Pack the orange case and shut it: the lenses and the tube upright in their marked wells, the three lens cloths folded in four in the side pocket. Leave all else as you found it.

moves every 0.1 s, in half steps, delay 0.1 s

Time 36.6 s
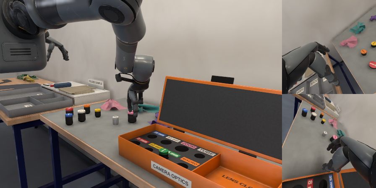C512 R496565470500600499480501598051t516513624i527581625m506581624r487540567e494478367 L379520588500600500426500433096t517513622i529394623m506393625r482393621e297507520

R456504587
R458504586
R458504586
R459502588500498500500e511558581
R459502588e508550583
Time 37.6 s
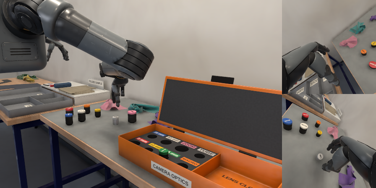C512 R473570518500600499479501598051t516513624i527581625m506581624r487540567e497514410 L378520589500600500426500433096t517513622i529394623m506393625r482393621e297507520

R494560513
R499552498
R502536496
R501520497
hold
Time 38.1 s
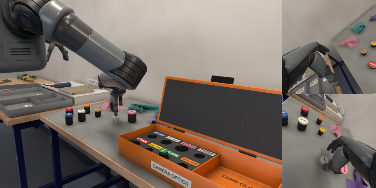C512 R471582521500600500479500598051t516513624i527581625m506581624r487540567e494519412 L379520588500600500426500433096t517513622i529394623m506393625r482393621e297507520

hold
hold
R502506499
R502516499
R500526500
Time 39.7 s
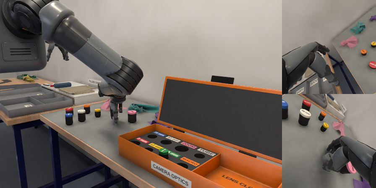C512 R471591521500600500479500598043t517517624i526577625m506577624r487540567e491522412 L379520589500600500426500433096t517513622i529394623m506393625r482393621e297507520

Rt500504500i499495500m500495500
Rt500504500i499495500
Rt500504500i499495500m500496500
Rt500504500i499494500m500496500
Rt500504500i499494500m500496500
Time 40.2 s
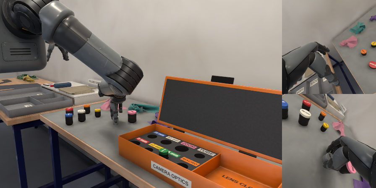C512 R471590521500600500479500598032t517522624i526570625m506571624r487540567e491522412 L379520589500600500426500433096t517513622i529394623m506393625r482393621e297507520

Rt500504500i499494500m500496500
Rt500505500i499494500m500496500
Rt500501500i500498500m500501500
Rt501505499i500497499m500499500r500500499
Rt501510497i500496498m500497498r500500497
Rt501512497i500494498m500495498
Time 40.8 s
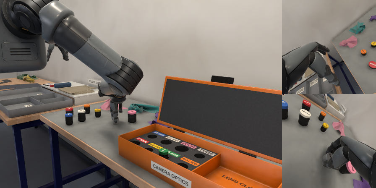C512 R471590521500600500479500598026t516525624i525565625m506568625r487540566e491522412 L378520589500600500426500433096t517513622i529394623m506393625r482393621e297507520

Rr500500497
Ri499493498m500495499r500500497
Rr500500497
Rr500500497
R500498500
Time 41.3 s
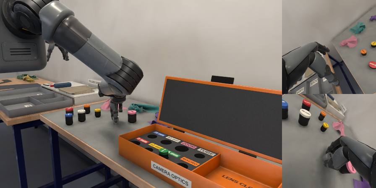C512 R471591521500600500479500598024t516526623i525565625m506567624r487540561e491522412 L379520589500600500426500433096t517513622i529394623m506393625r482393621e297507520

R500486500r500501497
R500472500
R502456499
R502442499r500501498
R505426492
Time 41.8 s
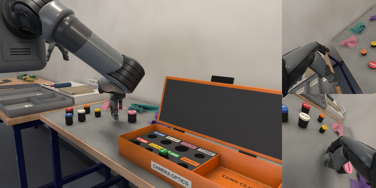C512 R471583521500600500479500598024t516526623i525565625m506567624r487541558e494519411 L379520589500600500426500433096t517513622i529394623m506393625r482393621e297507520

R511420481
R524434456
R534460435
R542482421e514452422
R544492417e509450421
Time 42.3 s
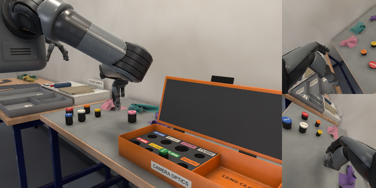C512 R477568511500600500479500598024t516526623i525565625m506567624r487542556e499508398 L378520589500600500426500433096t517513622i529394623m506393625r482393621e297507520

R544498417e501450421
R544500417e496444424
R545500419e493438431
R545498419e490434433
R543498418e487434442
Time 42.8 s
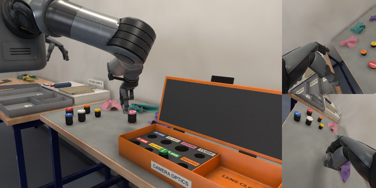C512 R489567488500600500479500598024t516526623i525565625m506567624r487542556e498493378 L379520589500600500426500433096t517513622i529394623m506393625r482393621e297507520

R545500419e485430450
R546498420500502500500
R551500420
R553500423
R556500424
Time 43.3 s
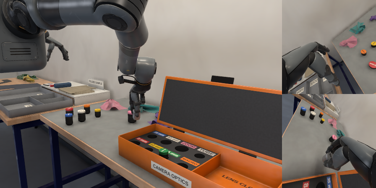C512 R501567467500600500479500598024t516526623i525565625m506567624r487542556e493474366 L379520589500600500426500433096t517513622i529394623m506393625r482393621e297507520

R560502426
R561502428
R564502430
R566502432
R567502433
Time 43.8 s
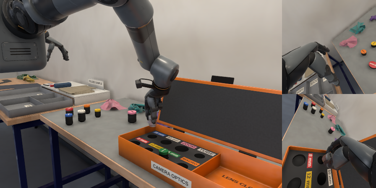C512 R518567447500600500479500598024t516526623i525565625m506567624r487542556e489466363 L379520589500600500426500433096t517513622i529394623m506393625r482393621e297507520

R564502433
R564502433
R565502435
R565502435
R567502433
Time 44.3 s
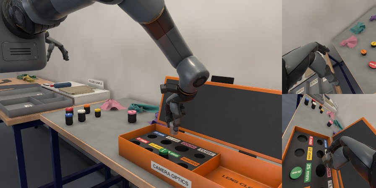C512 R535567430500600501479499598024t516526623i525565625m506567624r487542556e489468362 L379520589500600500426500433096t517513622i529394623m506393625r482393621e297507520

R567506433
R561514439497500499500e512528511
R542532459
R521546482
R506546494
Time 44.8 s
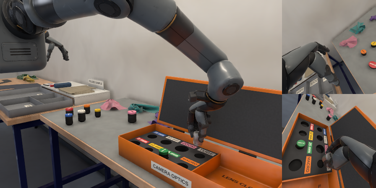C512 R549571416500600500479500598024t516526623i525565625m506567624r487542556e491474364 L379520588500600500426500433096t517513622i529394623m506393625r482393621e297507520

R501534497
R498518501
hold
R500500500
Rt502511498r500501500
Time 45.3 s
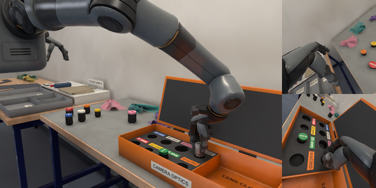C512 R550578415500600500479500598024t516526623i525565625m506567624r487542556e492480366 L379520588500600500426500433096t517513622i529394623m506393625r482393621e297507520

hold
R499500498
hold
R499504498
R497508499
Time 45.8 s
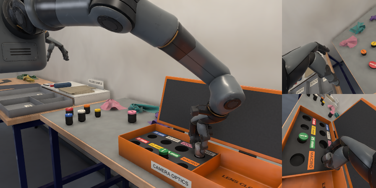C512 R550579415500600500479500598024t517526624i525565625m506567624r486543556e492480366 L379520588500600500426500433096t517513622i529394623m506393625r482393621e297507520

R498510501
R500510500
R500510500
R500510500
R500506500
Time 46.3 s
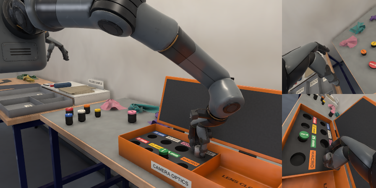C512 R550582415500600500479500598024t517526624i525565625m506567624r486543556e493482366 L379520589500600500426500433096t517513622i529394623m506393625r482393621e297507520

R500504500
hold
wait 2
Rt501506499i500497499m500497499
Rt500499500i500499500m500499500
Ri500501500m500501500
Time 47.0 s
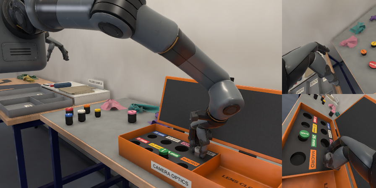C512 R550582415500600500479500598025t517525624i525565625m506567624r486543556e493483366 L379520589500600500426500433096t517513622i529394623m506393625r482393621e297507520

Rt500499500i500502500m500502500
Rt500499500i500503500m500503500
Rt500498500i500503500m500503500
Rt500493500i501509500m500507500r500499504
Rt500494500r500497506
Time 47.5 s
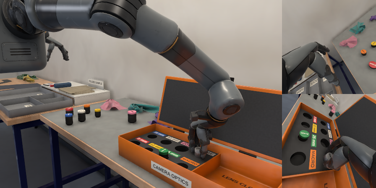C512 R550582415500600500479500598030t517523624i525568625m506570625r486543556e493483366 L379520589500600500426500433096t517513622i529394623m506393625r482393621e297507520

Rr500497507
Rr500499505
Rr500500504
Rr500500503
hold
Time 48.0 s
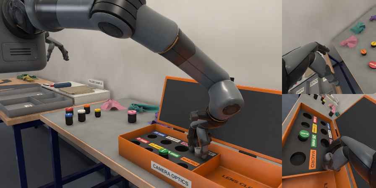C512 R550582415500600500479500598043t517517624i526576625m506576625r487540565e493483366 L379520589500600500426500433096t517513622i529394623m506393625r482393621e297507520

hold
R500486500t500495500i500505500m500505500
R500470500t500489500i501511500m500511500
R498454501
R493444504
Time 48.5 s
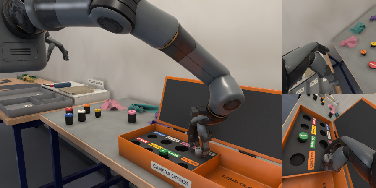C512 R550577415500600500479500598060t517509624i527585625m506585625r487540567e492479365 L379520589500600500426500433096t517513622i529394623m506393625r482393621e297507520

R476442522
R456452542i500501500m500501500
R440468558
R431486563
R428496565
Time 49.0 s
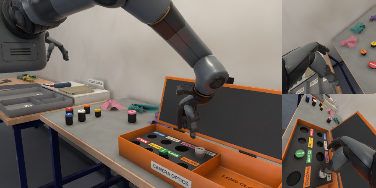C512 R538566426500600499479501598065t516506624i527587625m506587625r487540567e488466362 L378520589500600500426500433096t517513622i529394623m506393625r482393621e297507520

R430498564
R431496566503500501500
R431494566
R429494567
R428496570
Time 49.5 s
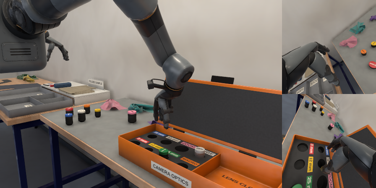C512 R519565444500600500479500598065t516506624i527587625m506587625r487540567e488464362 L379520588500600500426500433096t517513622i529394623m506393625r482393621e297507520

R431498570
R435498573
R443498577e520534516
R449498583
R460498590
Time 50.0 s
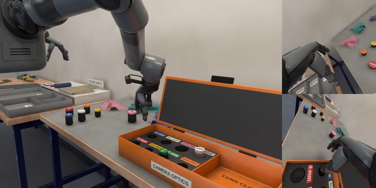C512 R502565464500600500479500598065t516506624i527587625m506587625r487540567e492472366 L379520588500600500426500433096t517513622i529394623m506393625r482393621e297507520

R467502590
R477502593
R482504595
R488504596
R488504596
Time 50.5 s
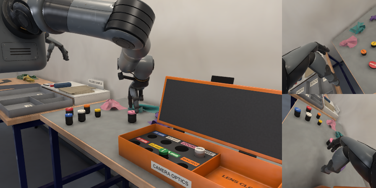C512 R496566489500600500479500598065t517506624i527587625m506587625r487540567e499493380 L379520588500600500426500433096t517513622i529394623m506393625r482393621e297507520

R489502595
R489502595
R488502596
R488502596
R489506595
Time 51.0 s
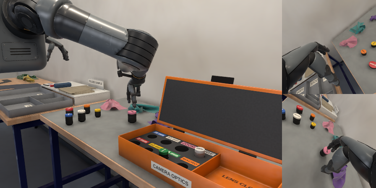C512 R493567515500600500480500598065t517506624i527587625m506587625r487540567e501505403 L379520589500600500426500433096t517513622i529394623m506393625r482393621e297507520

R491514589502498499500e495518589
R492532562
R498546530
R500546507
R502536499
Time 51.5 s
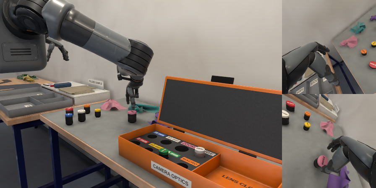C512 R492575529500600500479500598065t517506624i527587625m506587625r487540567e499510418 L378520589500600500426500433096t517513622i529394623m506393625r482393621e297507520

R501520497
hold
hold
hold
R500506500
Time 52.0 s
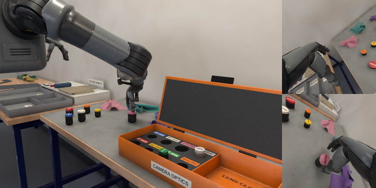C512 R492578529500600500479500598065t517506624i527587625m506587625r487540567e498511418 L379520589500600500426500433096t517513622i529394623m506393625r482393621e297507520

R500516500
R499526498
R499530498
R500526500
R498520501
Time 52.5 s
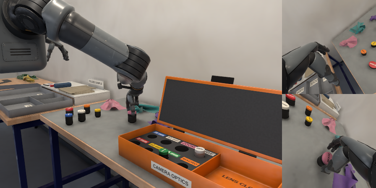C512 R492583528500600500479500598065t517506624i527587625m506587625r487540567e497513419 L379520589500600500426500433096t517513622i529394623m506393625r482393621e297507520

hold
hold
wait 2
Rt500502500i500497500m500497500
Rt500504500i500495500m500495500
Rt500504500m500495500
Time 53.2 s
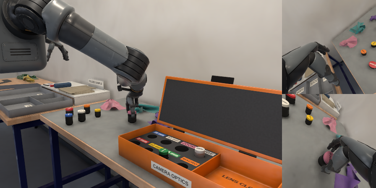C512 R492585529500600500479500598061t517507624i527585625m506585625r487540567e496514419 L379520589500600500426500433096t517513622i529394623m506393625r482393621e297507520

Rt500504500i500495500m500495500
Rt500504500i500495500m500495500
Rt500504500i500495500m500495500
Rt500504500i500495500m500495500
Rt500504500i500495500m500495500
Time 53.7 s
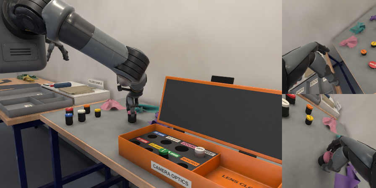C512 R492585529500600500479500598048t517513624i526578625m506577625r487540567e496514419 L379520589500600500426500433096t517513622i529394623m506393625r482393621e297507520

Rt500504500i500495500m500495500
Rt500499500i500495500m500495500
Ri500495500m500495500
Ri500495500m500500499
Ri499495500m500501500
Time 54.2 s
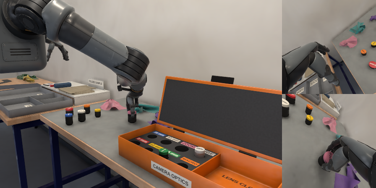C512 R492585529500600500479500598042t517513624i526570625m506572625r487540567e496514419 L379520589500600500426500433096t517513622i529394623m506393625r482393621e297507520

Rt500502500i500499500m500499500
Rt501509499i500497499m500495499r500500499
Rt501515498i500495498m500493498r500500497
Rt501513499
R500500500t501513498i500494498m500494498r500500497
Rr500500497
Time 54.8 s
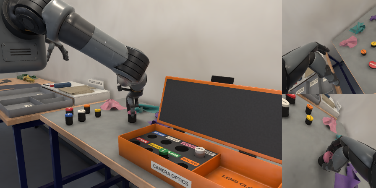C512 R492585529500600500479500598038t517515624i526569624m506571624r487540564e496514419 L379520589500600500426500433096t517513622i529394623m506393625r482393621e297507520

Rr500500497
Rr500500497
R500498500
R500486500r500501497
R500472500
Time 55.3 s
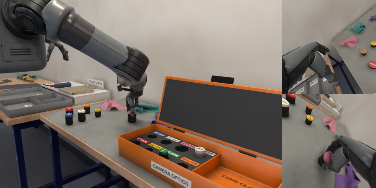C512 R492585529500600500479500598038t517515623i526569624m506571624r487540560e496515419 L379520589500600500426500433096t517513622i529394623m506393625r482393621e297507520

R500454500t500514498i499493499r500501498
R501440497r500501499
R503424491t501516498m500493498r500501499
R505418478t501517497i499492498m500492498r500501499
R508436450498500501500t502518497i499491498m500491498r500501499
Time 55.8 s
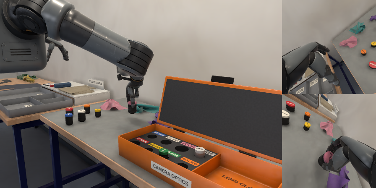C512 R492568526500600501479500598038t516515623i526569624m506571624r487542557e500508414 L379520589500600500426500433096t517513622i529394623m506393625r482393621e297507520

R512460426e516462428
R515480412m500491497
R515492409
R516500407
R515498409
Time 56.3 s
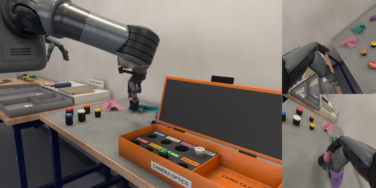C512 R496562504500600500479500598038t517516623i526569625m506570624r486543556e502499393 L379520588500600500426500433096t517513622i529394623m506393625r482393621e297507520

R514498408
R516498407
R517498408
R518498410
R523498409
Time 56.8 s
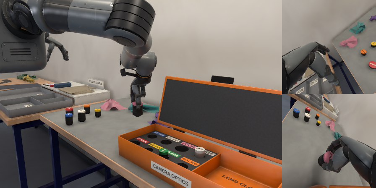C512 R500562479500600500479500598038t517516623i526569624m506570624r486543556e497484373 L379520588500600500426500433096t517513622i529394623m506393625r482393621e297507520

R527498412500502500500
R535500414
R541500416
R551500420
R555502427
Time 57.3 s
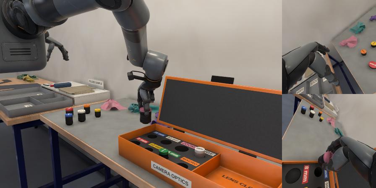C512 R510562456501600501479500598038t517516623i526569624m506570624r486543556e489467363 L378520588500600500426500433096t517513622i529394623m506393625r482393621e297507520

R562502430
R566500432
R567502433498500501500
R568502435
R565506435
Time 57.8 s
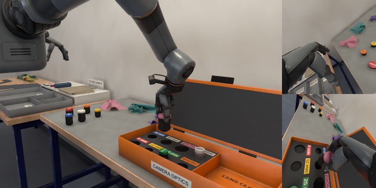C512 R527563439500600500479500598038t517516623i526569624m506570624r486543556e488463362 L379520589500600500426500433096t517513622i529394623m506393625r482393621e297507520

R563508438
R544526458
R525542477e512530507
R508544490
R502532499
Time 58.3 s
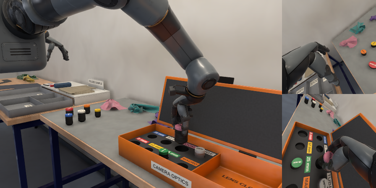C512 R538570429500600501479499598038t517516623i526569624m506570624r486543556e490470363 L379520588500600500426500433096t517513622i529394623m506393625r482393621e297507520

R498518501
hold
hold
hold
R499500498
R501502497
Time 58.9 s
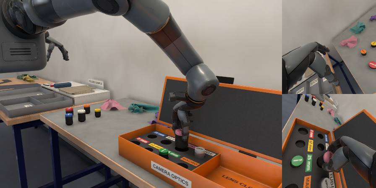C512 R538573429500600500479500598038t517516623i526569624m506570624r486543556e490472363 L379520588500600500426500433096t517513622i529394623m506393625r482393621e297507520

R501504497
R502508499
R500512500
R500514500
R500514500
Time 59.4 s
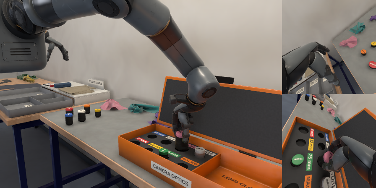C512 R538575428500600500479500598038t517516623i526569624m506570624r486543556e491474364 L379520588500600500426500433096t517513622i529394623m506393625r482393621e297507520

R500514500
R498514501
R500512500
R500514500
R500514500
